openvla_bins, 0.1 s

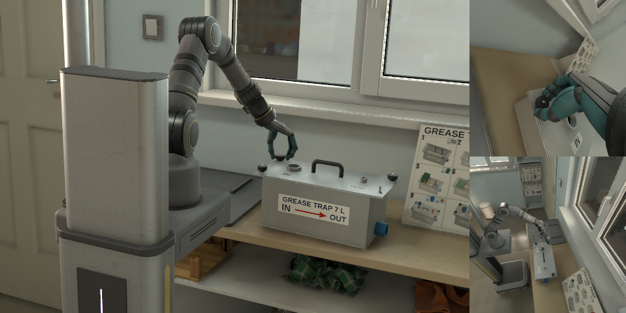R 135 -3 1900, -3 96 28, 99 0 11, 29, tips 13 18 105, 18 60 106, 3 58 105. Base. Camera 692, 3 -96 -28

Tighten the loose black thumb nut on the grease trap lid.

128 128 127 129 94 118 95 128 130 128 127 127 128 128 128 128 128 128 128
